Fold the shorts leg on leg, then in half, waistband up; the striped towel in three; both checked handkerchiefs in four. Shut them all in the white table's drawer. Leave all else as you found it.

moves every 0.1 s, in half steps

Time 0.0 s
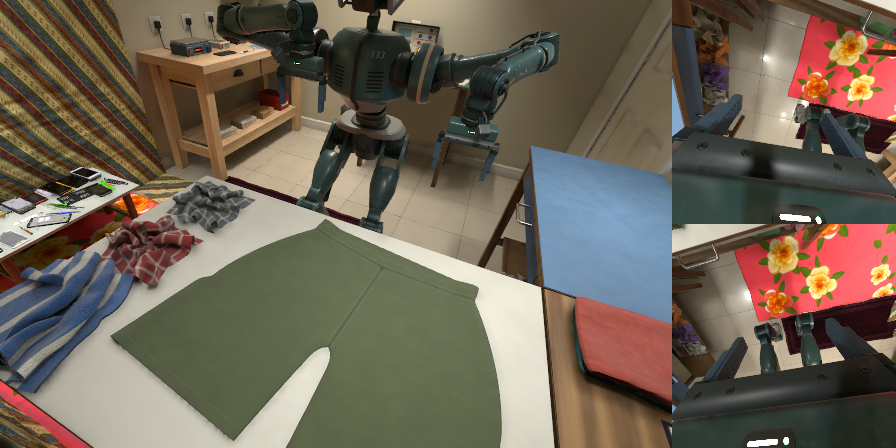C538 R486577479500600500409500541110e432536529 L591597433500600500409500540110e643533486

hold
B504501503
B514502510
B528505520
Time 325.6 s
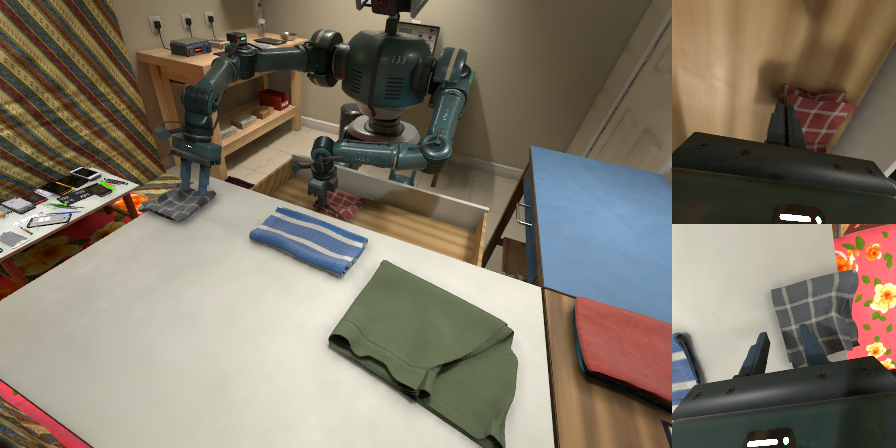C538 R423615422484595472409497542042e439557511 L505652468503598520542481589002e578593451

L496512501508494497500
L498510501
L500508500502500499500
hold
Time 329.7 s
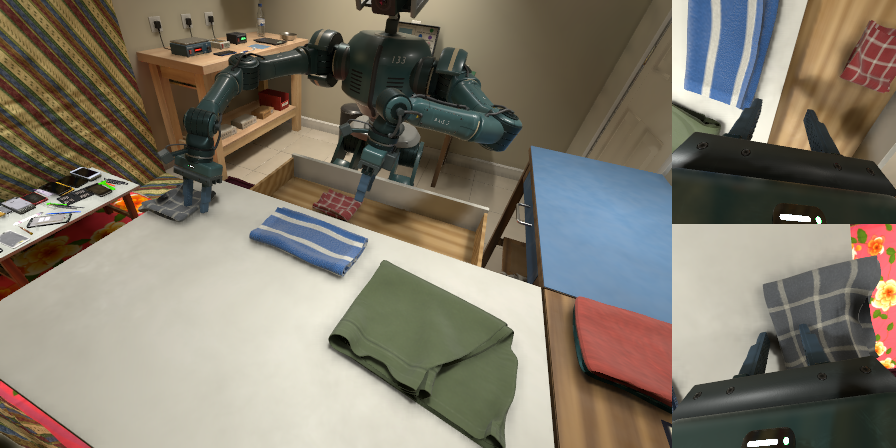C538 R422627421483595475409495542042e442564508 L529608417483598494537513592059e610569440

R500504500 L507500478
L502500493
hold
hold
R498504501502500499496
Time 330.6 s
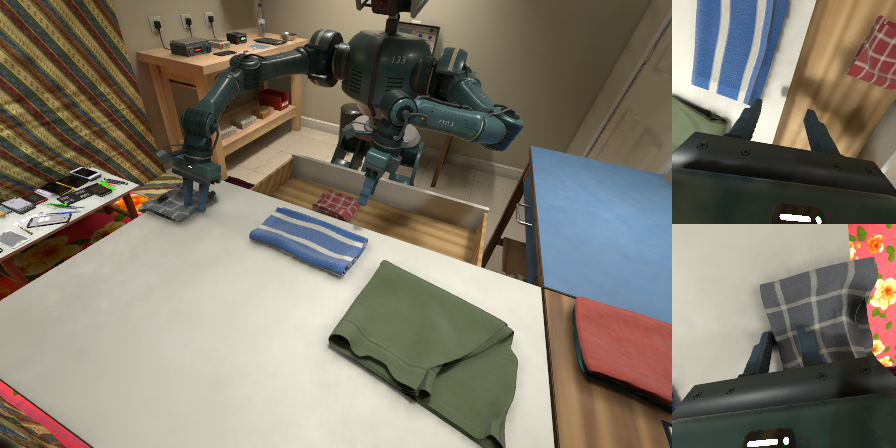C538 R421627421484596477409495542034e443564507 L531607413482598493537513592059e611569440

R495504504503502501500
R496504501503502501496
R494504502503500501500
R496504501503500501496
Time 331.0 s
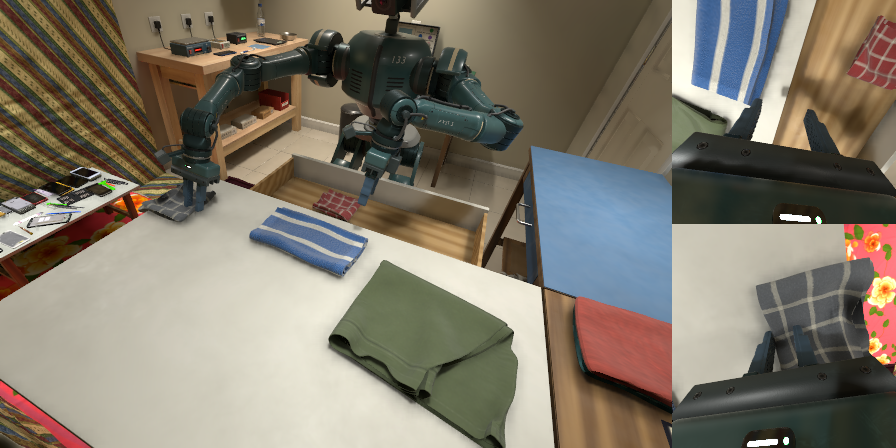C538 R420627422483596479410493543026e444564506 L531607413482598493537513592059e611569440

R495504504
R495504504503500503496
R493504504503502503500
R494504502504502505496
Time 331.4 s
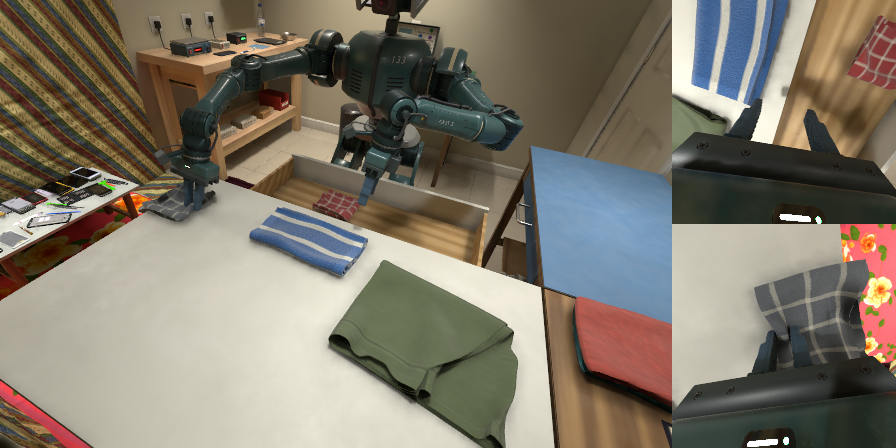C538 R420627422481596480410491543019e444564506 L531607413482598493537513592059e611569440

R491504503502502506500
R492504503501502504496
hold
R496504501501500502497
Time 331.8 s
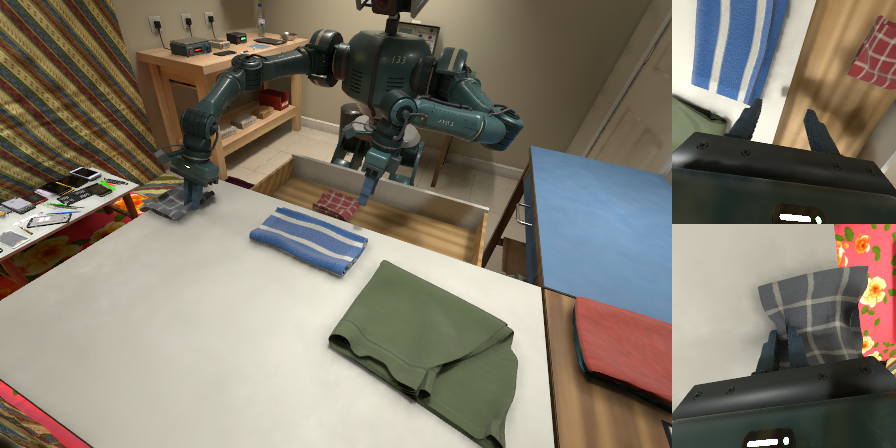C538 R419627423479596481411489544013e444564506 L531607413482598493537513592059e611569440

hold
R498504501500500500497
hold
R498504501502500499497
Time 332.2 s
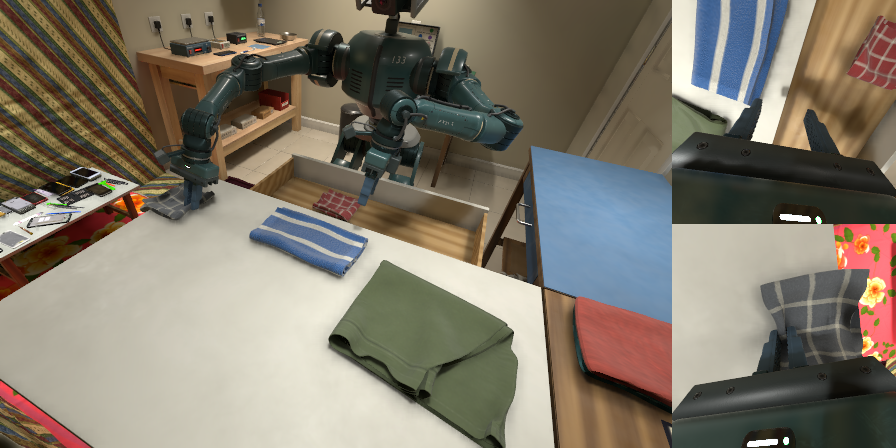C538 R419627423478596481411489544011e444564506 L531607413482598493537513592059e611569440

hold
hold
hold
hold
R500500500501500502500
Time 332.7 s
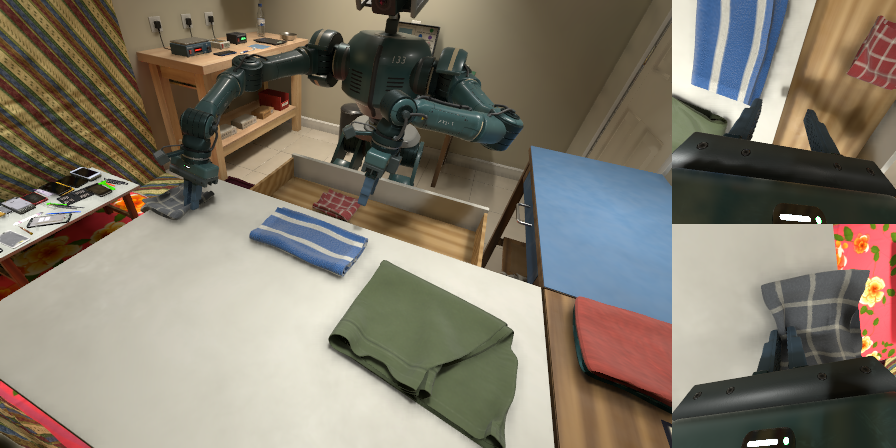C538 R418627423478596482411488544011e445564505 L531607413482598493537513592059e611569440

R501494502501502504500
R501484502504504505500
R501474504504504507497
R504462507506506511500
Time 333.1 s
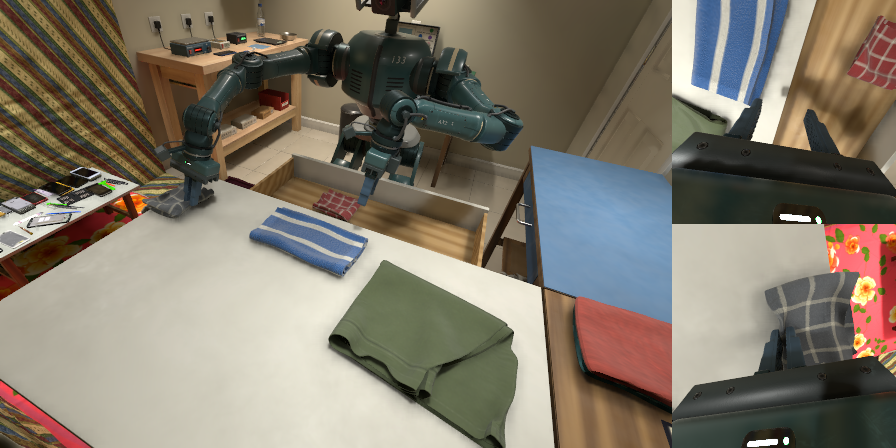C538 R419624423474595485413483545008e445562505 L531607413482598493537513592059e611569440

R504454511508508512500
R505446515511508513500
R507442521513506513500
R508438529513506513500
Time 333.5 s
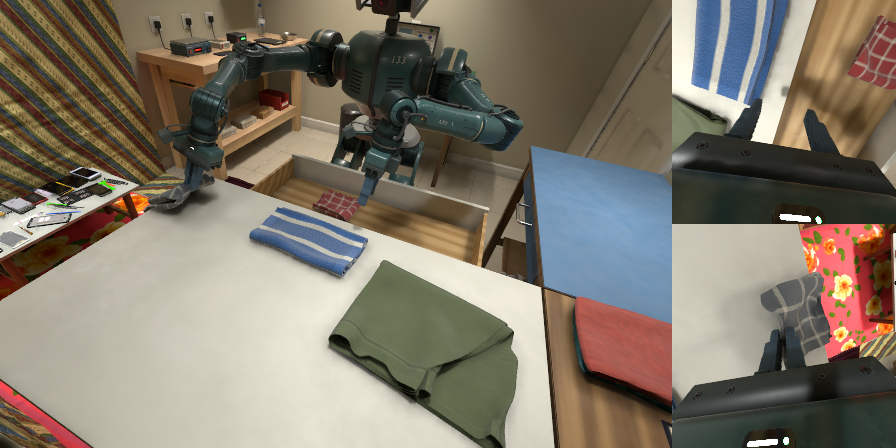C538 R420612427465593494417472548008e446555505 L531607413482598493537513592059e611569440

R510440537513506513500
R513446544513506513500
R514452546513504513500
R513466551512504511500
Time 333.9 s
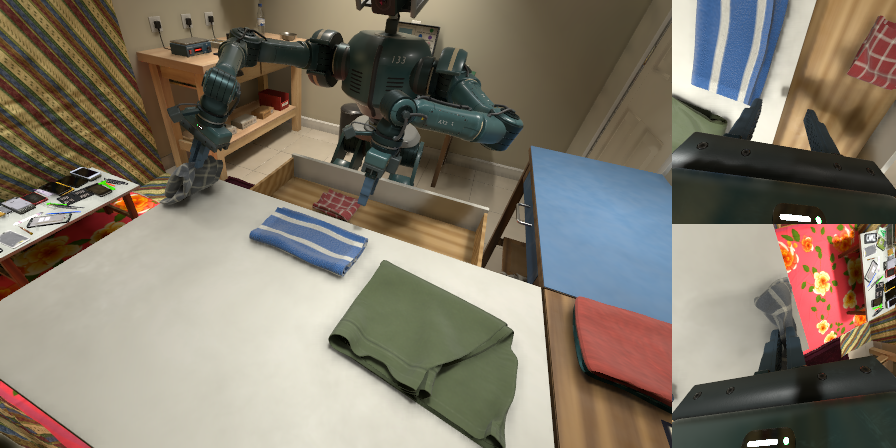C538 R423601436456590503422460548008e443548508 L531607413482598493537513592059e611569440

R516478554511502509500
R517488557510502505500e479476532
R519490563509500501500
R519492569508500499500
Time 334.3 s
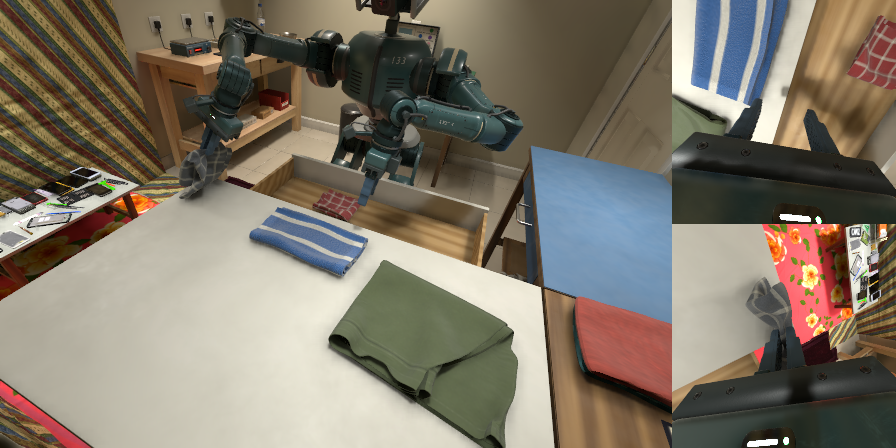C538 R427599448453588509423455546008e439543515 L531607413482598493537513592059e611569440

R521494575508500499500
R524496576509500501500
R526496576511500501500
R526498576511500501500
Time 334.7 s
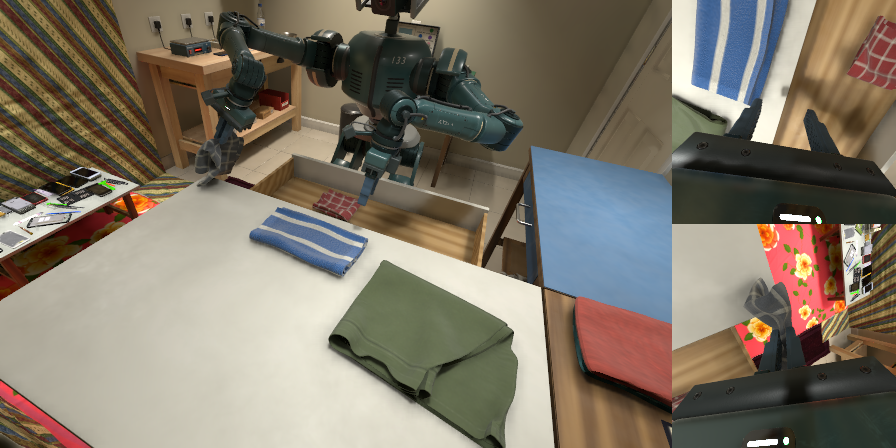C538 R431598462453587513424452543008e433540525 L531607413482598493537513592059e611569440

R528498575508500499500
R528502571506500500500
R530506570506500498500
R531512566506500498500
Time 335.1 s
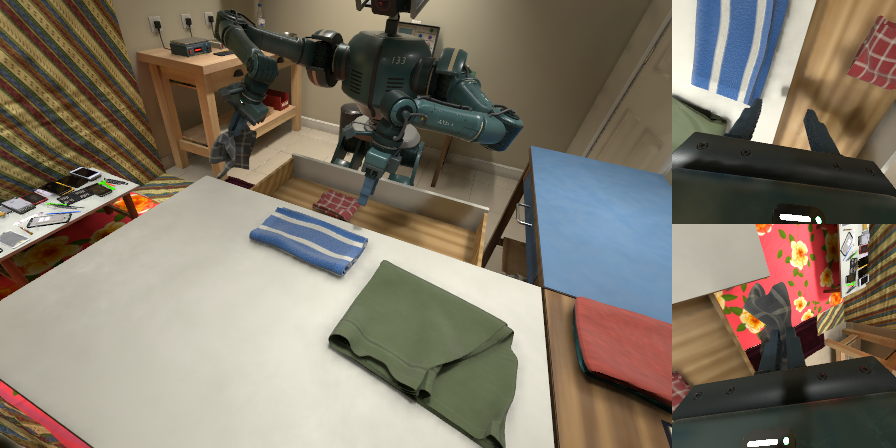C538 R438598479453586517423450540008e429540533 L531607413482598493537513592059e611569440

R531516568505498496500e486502534
R531522566e488504532
R531528566504498499500e487508530
R531530561506498498500
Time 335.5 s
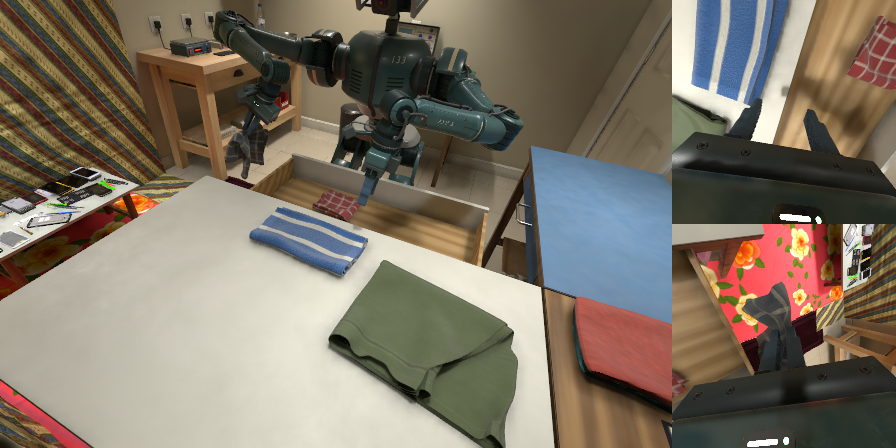C538 R443602491453587518422450538008e426541540 L531607413482598493537513592059e611569440

R529528554
R524524545503500497500
R518520534504500499500
R514514523
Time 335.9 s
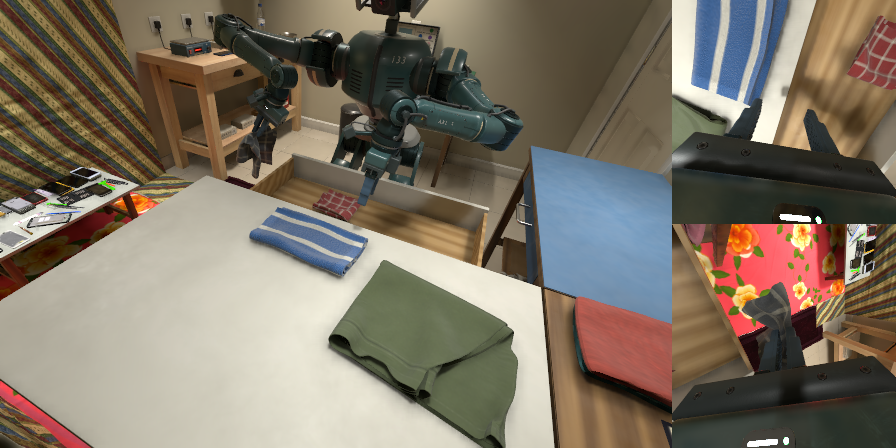C538 R448608500454587520421450536008e424544543 L531607413482598493537513592059e611569440

R509508514
R504504507
hold
hold
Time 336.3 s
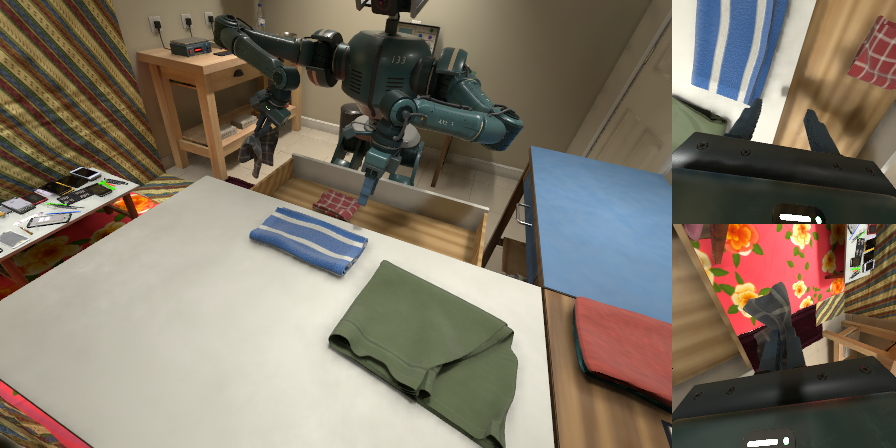C538 R450609502454586521421450536008e424545543 L531607413482598493537513592059e611569440

hold
hold
hold
hold
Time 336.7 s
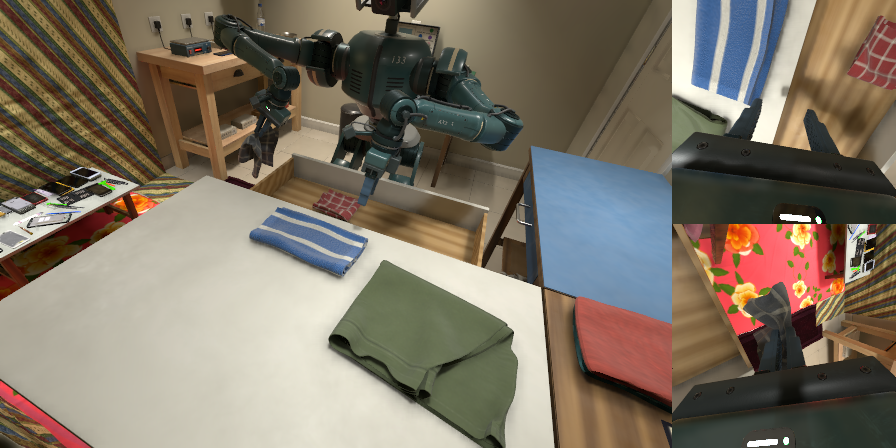C538 R450609502454586521421450536008e424545543 L531607413482598493537513592059e611569440

hold
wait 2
R502502499
R506504500
R511510502
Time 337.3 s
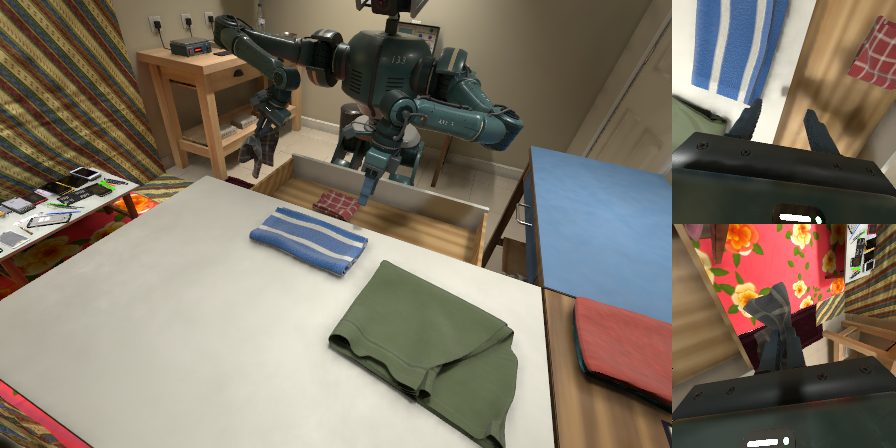C538 R450609502454586521421450536008e424545543 L531607413482598493537513592059e611569440

R518514504
R525520504501500502500
R530524502
R536528500503500501500
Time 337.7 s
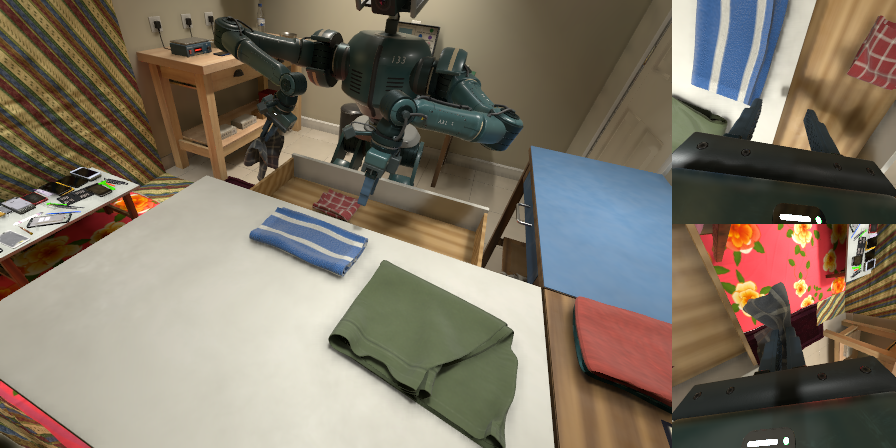C538 R455613503453586521422449535008e426546538 L531607413482598493537513592059e611569440

R539530497503500501500
R540532495501500504500
R540532488501500504500e528508440
R540532487
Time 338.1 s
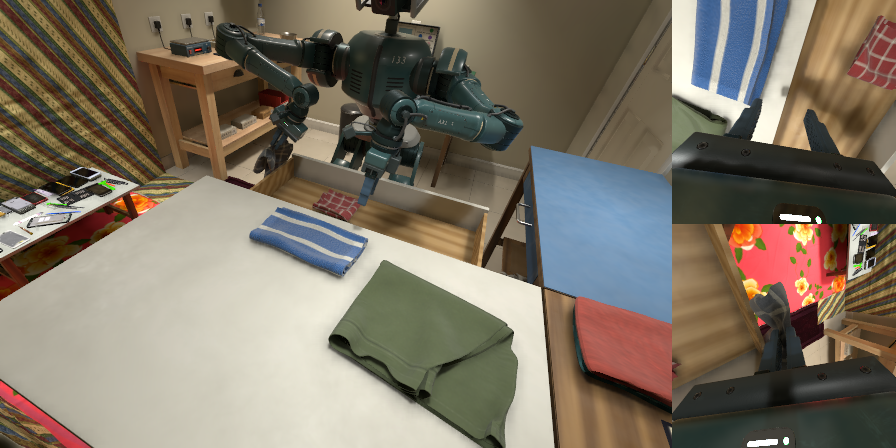C538 R463619502451585522423447535008e430548526 L531607413482598493537513592059e611569440

R541530484503500501500
R541528484503500501500
R541530484
R539530485503500501500
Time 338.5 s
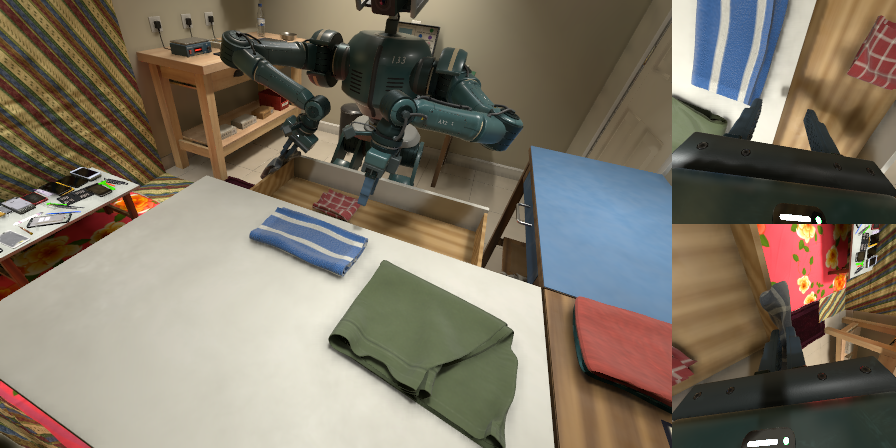C538 R472626498450584524424445534008e436552515 L531607413482598493537513592059e611569440

R537532483
R535534484501500497500
R533536487500500494500
R532538487500500494500
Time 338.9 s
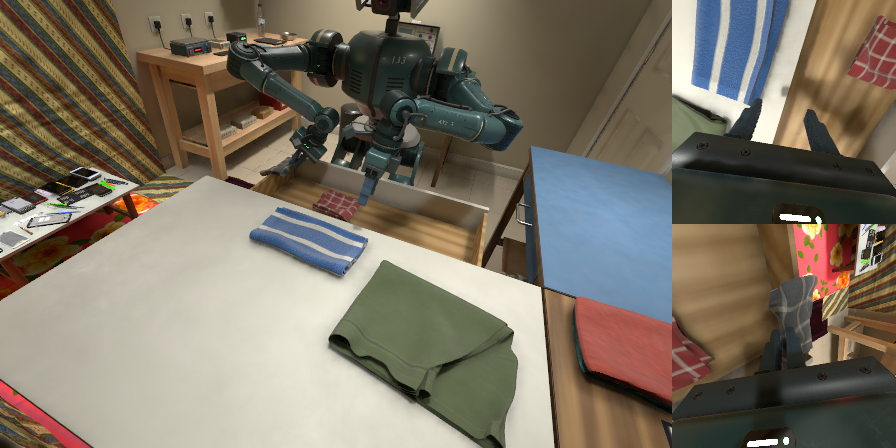C538 R479633495451584525423446533008e442557508 L531607413482598493537513592059e611569440

R530540488500500494500
R528540488500500494500
R528538488500500494500
R528538488499500492500
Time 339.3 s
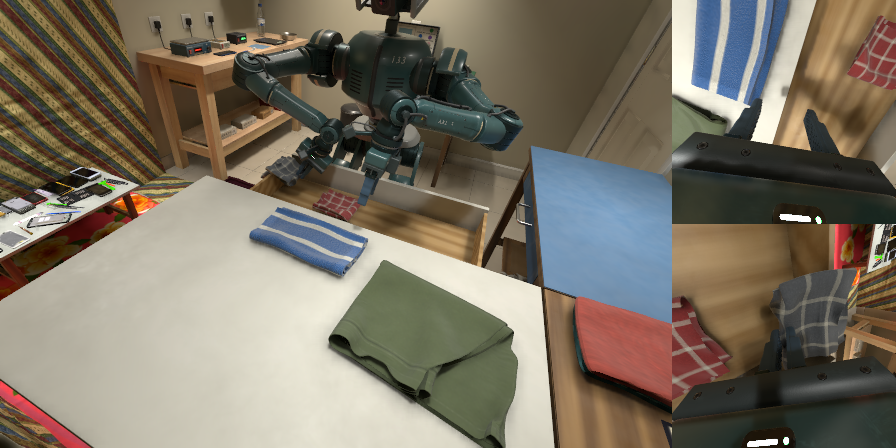C538 R485641493455586525421449533008e446563504 L531607413482598493537513592059e611569440

R528536488497500491500
R526536489496500489500
R526534489496500489500
R524530490496500489500
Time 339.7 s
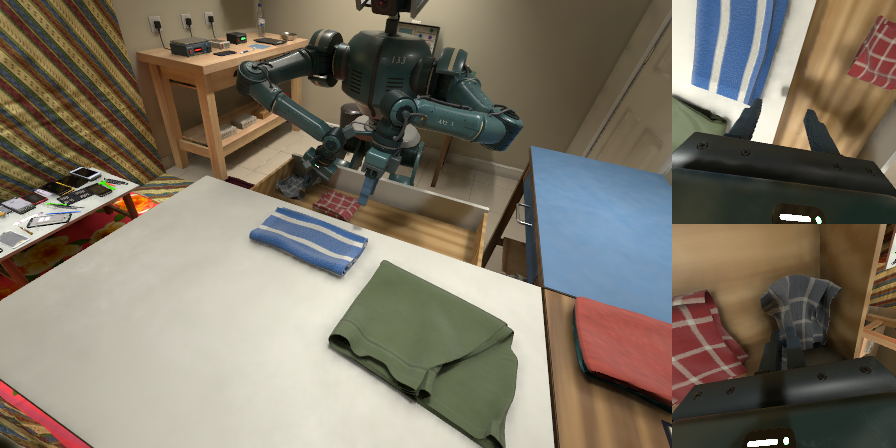C538 R490649490461589524417455534008e449568502 L531607413482598493537513592059e611569440

R520526491496500489500
R516522492497500491500
R513518496497502492500
R509512497
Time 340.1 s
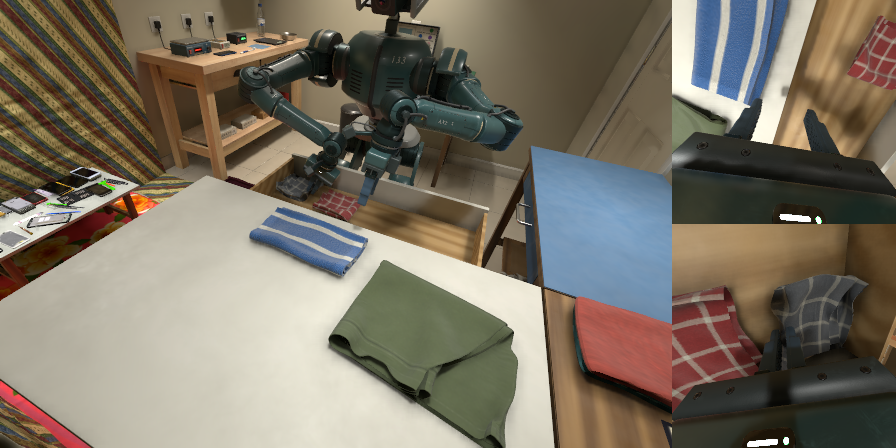C538 R494653489468592522415462535008e449571502 L531607413482598493537513592059e611569440

R503506497499500498500
hold
hold
hold
R502500499
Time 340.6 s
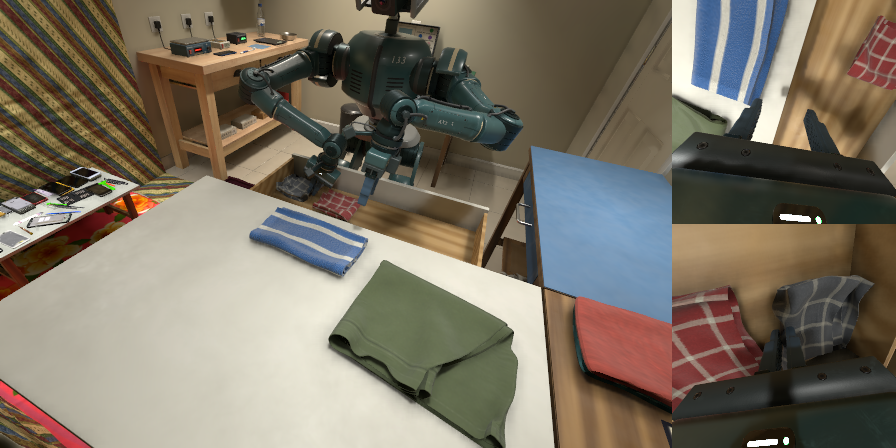C538 R495654488468592521414463535008e449572502 L531607413482598493537513592059e611569440

R503500497499500498500
R506502494
R508502491497500499500
R509502490497498499500
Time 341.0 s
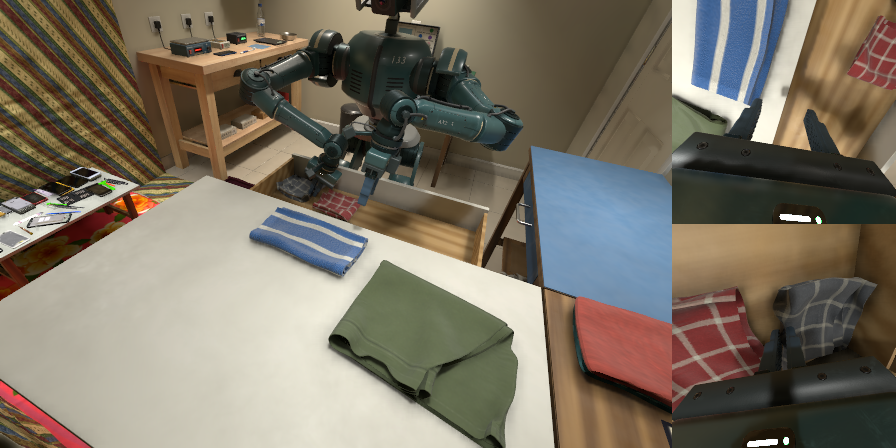C538 R496654487469593521414463536008e450572502 L531607413482598493537513592059e611569440

R508502491497498499500
R508502491497498497500
R509502490
R508502493
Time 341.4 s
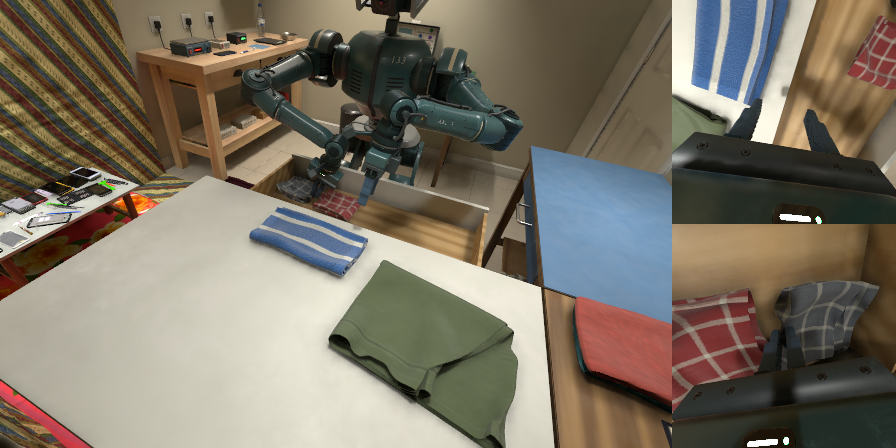C538 R498655485470594518413466535008e451572501 L531607413482598493537513592059e611569440

R504502494
hold
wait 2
R502500499500498500500
R505498496
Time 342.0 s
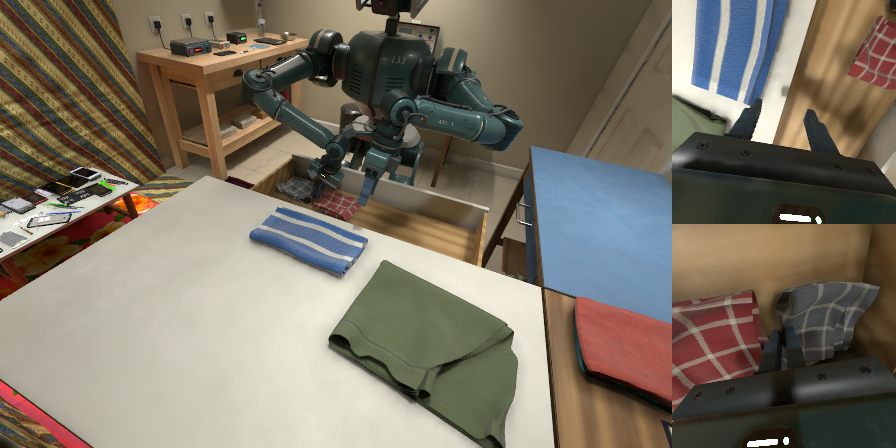C538 R498655484470594518413465535008e452573501 L531607413482598493537513592059e611569440

R508494491501496502500
R511492490501494502500
R513494489501492502500
R511494490501494504500
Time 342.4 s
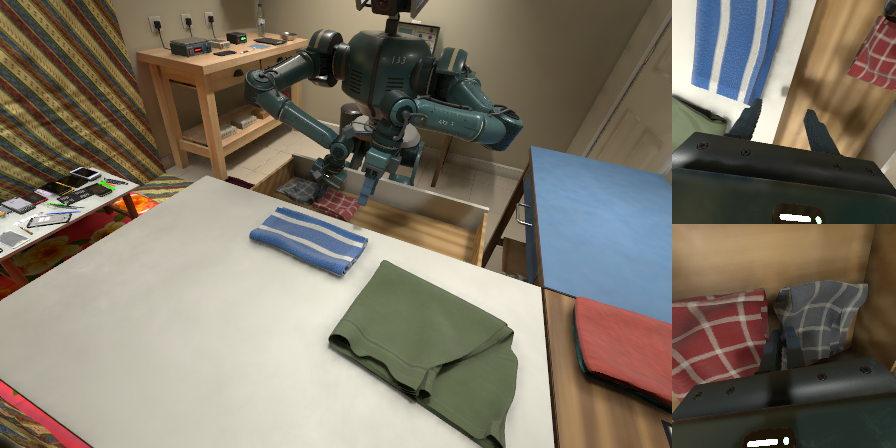C538 R500654483469593518412464532008e454572499 L531607413482598493537513592059e611569440

R508494491501494504500
R506494494
R501498497
R497498499501498502500
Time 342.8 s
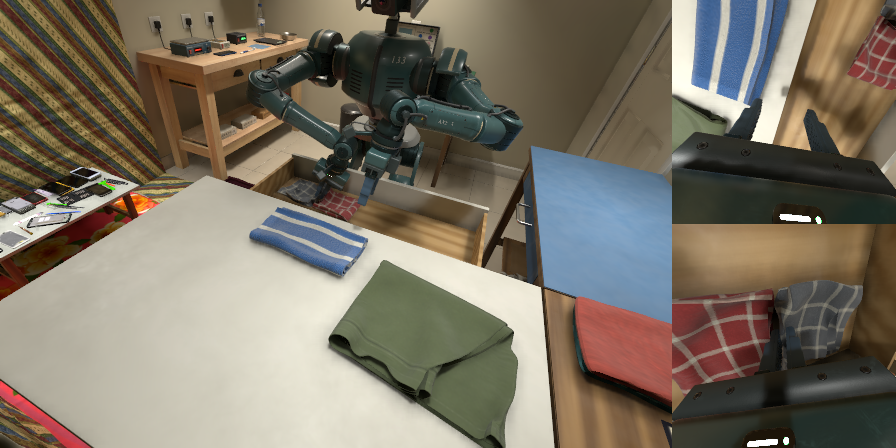C538 R501653481466593517412463529008e456572497 L531607413482598493537513592059e611569440

R492498501502498506500
R490496501503498508500
R487498504503498508500
R485498505503498508500
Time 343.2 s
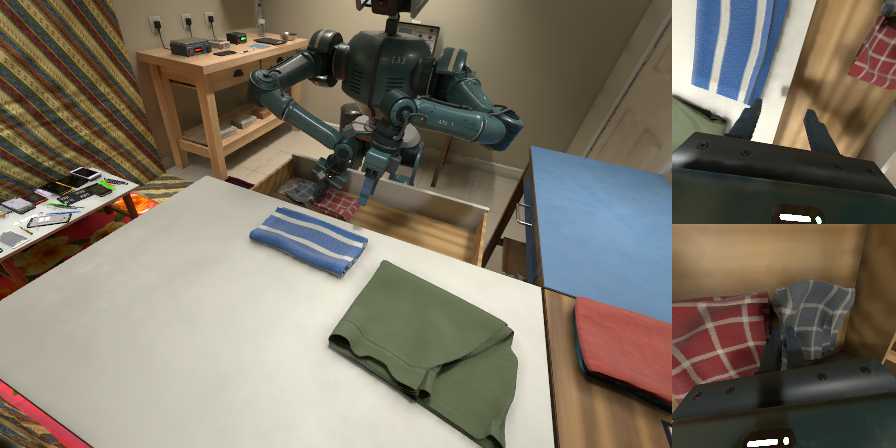C538 R500652481463591518413459527008e457571497 L531607413482598493537513592059e611569440

R485498505503498509500
R485500505501498510500
R483504506
R484506508501500502500
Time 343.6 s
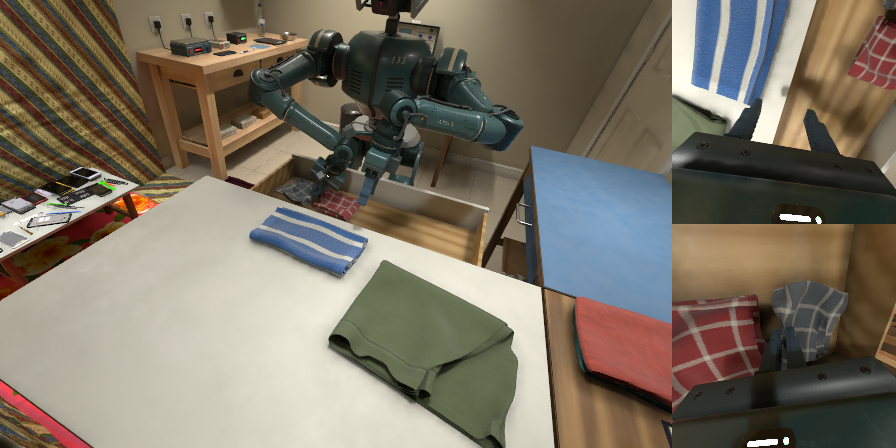C538 R496652483457588519415453525008e457571496 L531607413482598493537513592059e611569440

R482510508
R484512508
R487510506
R492508503
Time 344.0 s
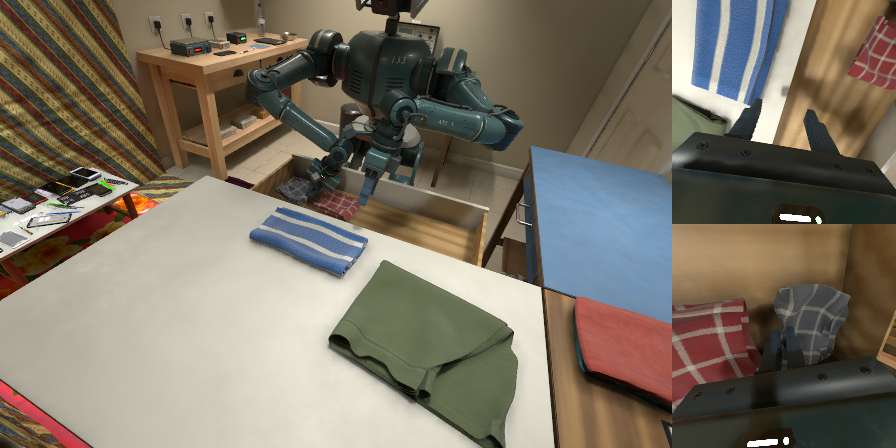C538 R493654484457588519415453525008e455571498 L531607413482598493537513592059e611569440

R496504501
hold
hold
hold
R502500499499500498500
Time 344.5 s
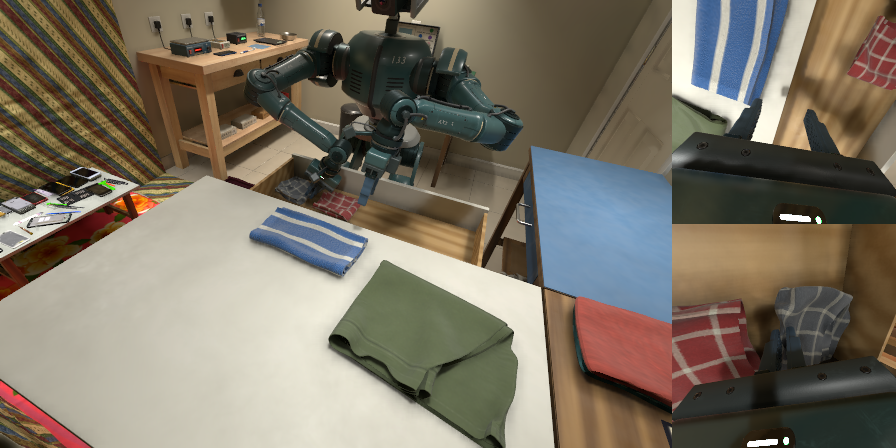C538 R493655484457588519415453525008e455572498 L531607413482598493537513592059e611569440

R506500500499500496500
R511498501499500492500
R515498501499502490500
R518500502498502488500
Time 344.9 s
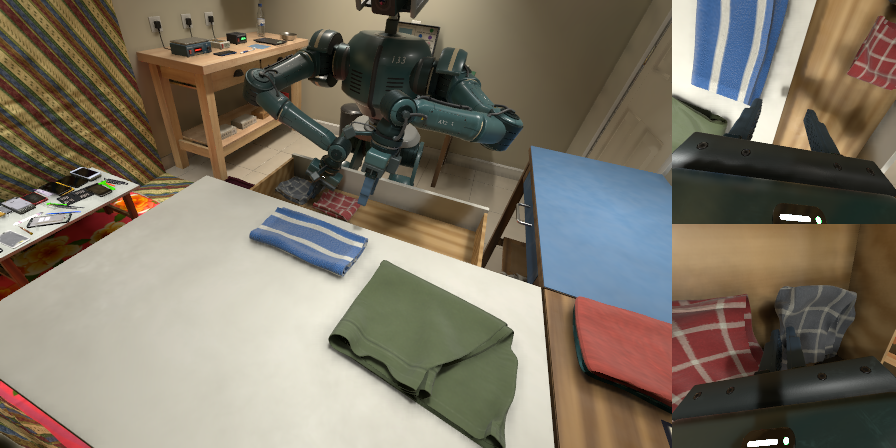C538 R495654484462591519413458526008e454571499 L531607413482598493537513592059e611569440

R518500504498500488500
R518500502498500488500
R518502502497502486500
R518504502496502487500
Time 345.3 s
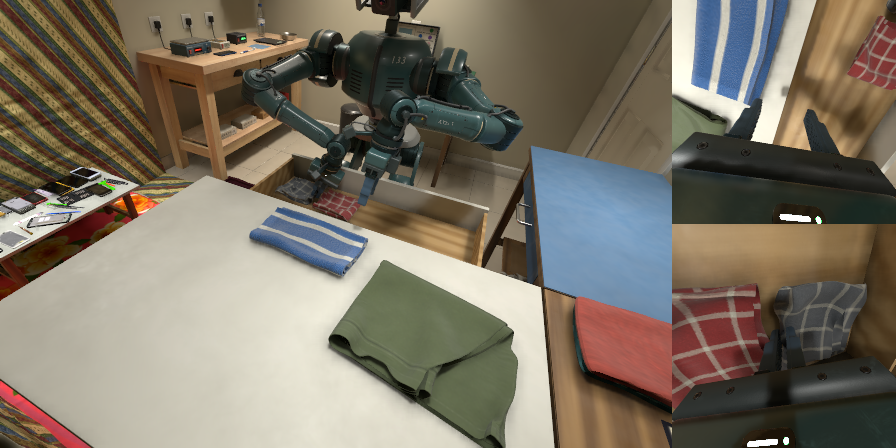C538 R499655485471594517410467527008e452572500 L531607413482598493537513592059e611569440

R516506503496500489500
R511504502497500492500
R507504502498500494500
R503502501498500494500
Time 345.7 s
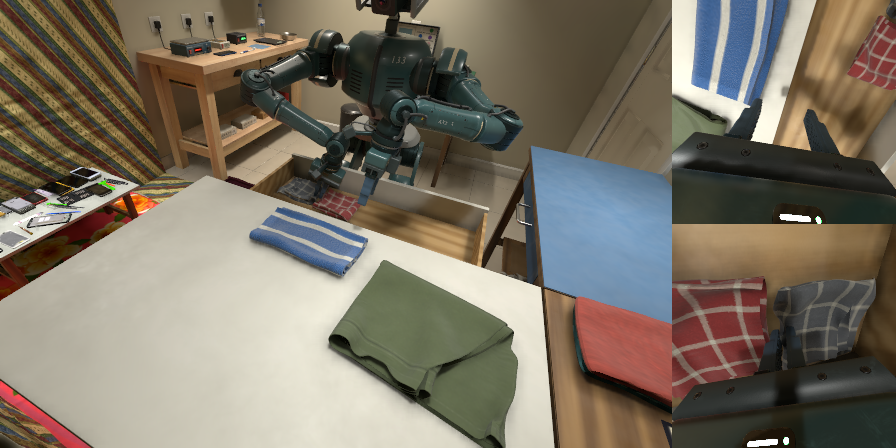C538 R501655485476596515408472528009e450573502 L531607413482598493537513592059e611569440

R499502503499500496508
R496502501499500496500
R494502502500502494512
R492498503500502494500
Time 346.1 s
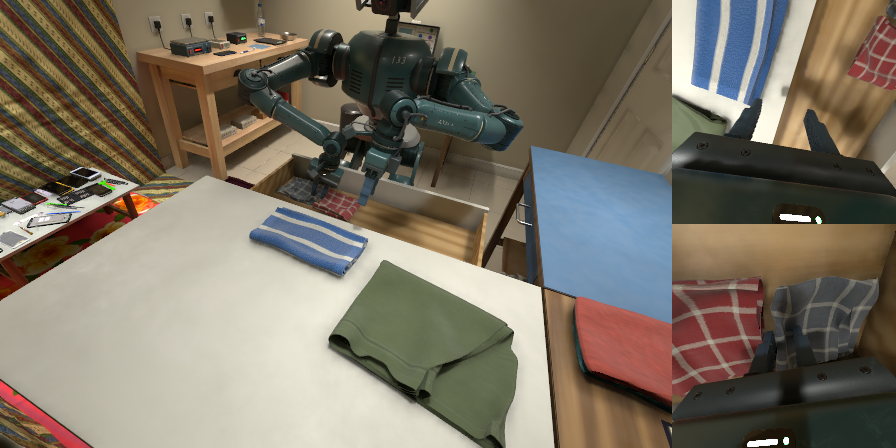C538 R500656486479597514407476529026e448573503 L531607413482598493537513592059e611569440

R494498502498500494509
R494498502496500495500
R494496502496502495500
R494488502496504495500
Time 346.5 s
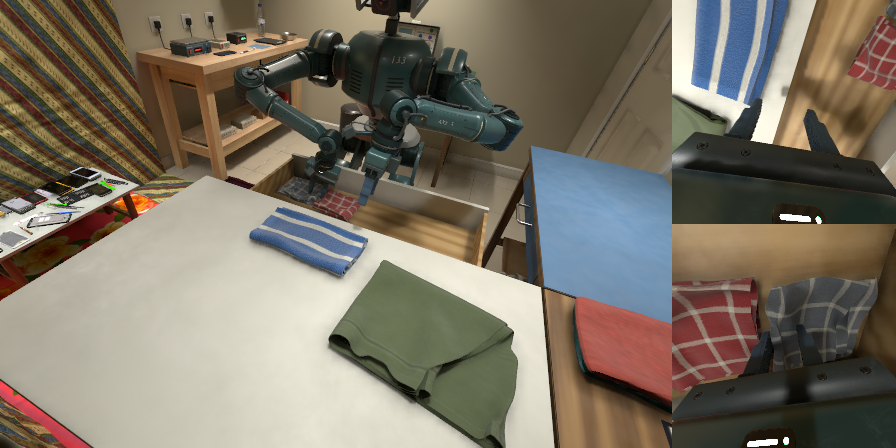C538 R499655486483598512407480530034e445572506 L531607413482598493537513592059e611569440

R496478499496504495504
R496464499496504495500e483472512
R495456497494506496500
R495454497496504495500
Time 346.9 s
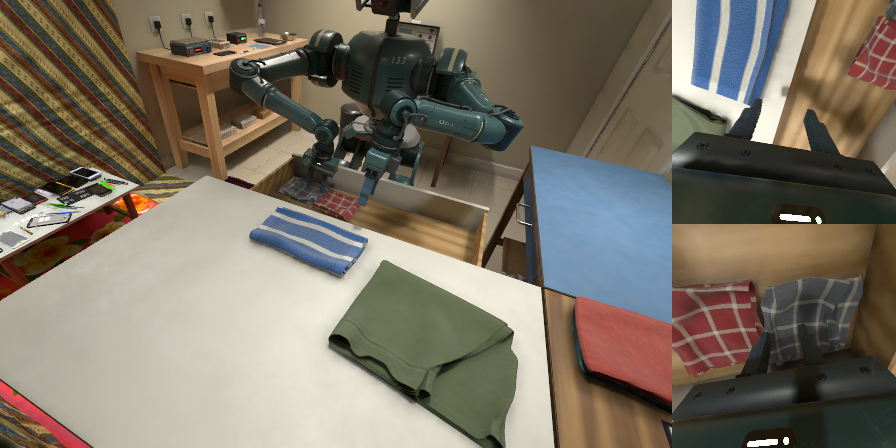C538 R498647486487599509407485534038e441568509 L531607413482598493537513592059e611569440

R495462497497504497500
R497478499
R500492500
hold
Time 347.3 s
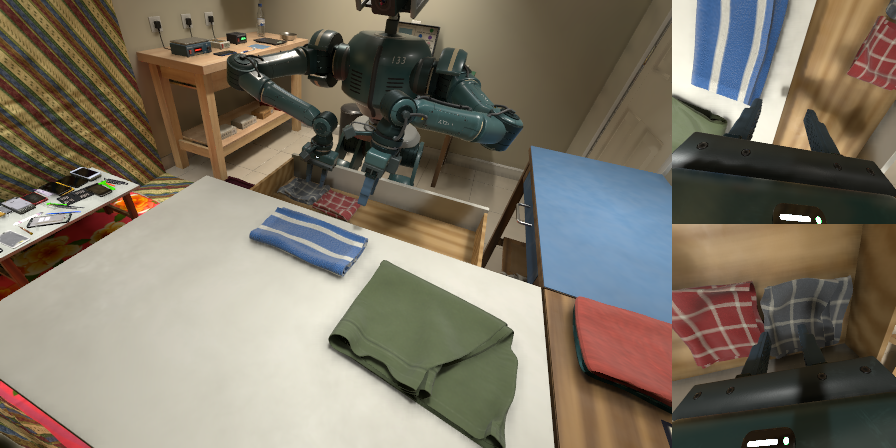C538 R497643486488599508408486535038e439565511 L531607413482598493537513592059e611569440

hold
R498500501499504498500
R497498499497510499500
R495496497497520499500
R490496497496528499500
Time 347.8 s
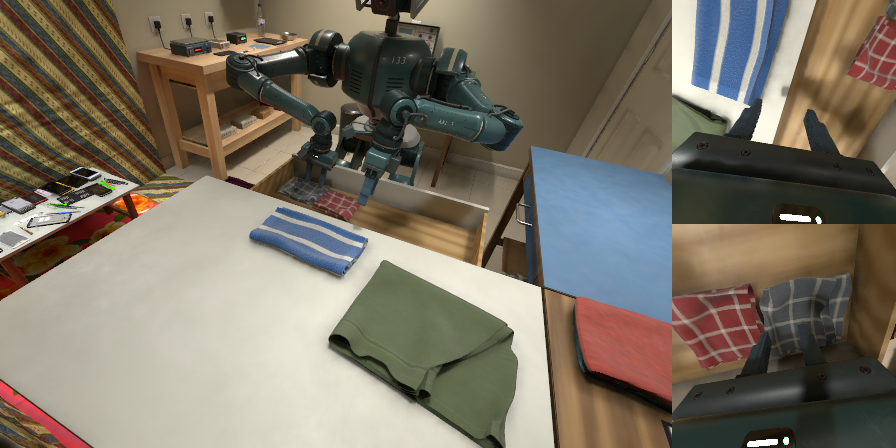C538 R497643486489599508409487540038e438565512 L531607413482598493537513592059e611569440

R489496498496534499500
R489496498496536499500
R488494496496536499500
R488496496494536500500
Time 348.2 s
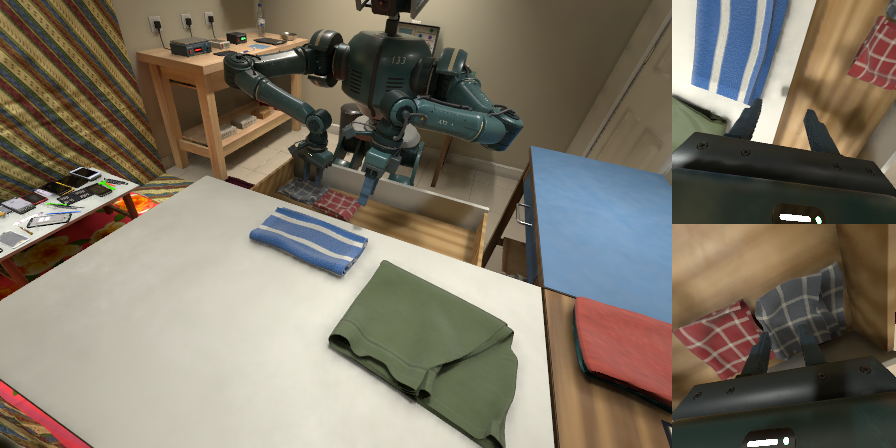C538 R494642485492599507424489564038e436565515 L531607413482598493537513592059e611569440

R490496497493538498500
R490498497493538498500
R488498496496538499500
R488498496496536499500
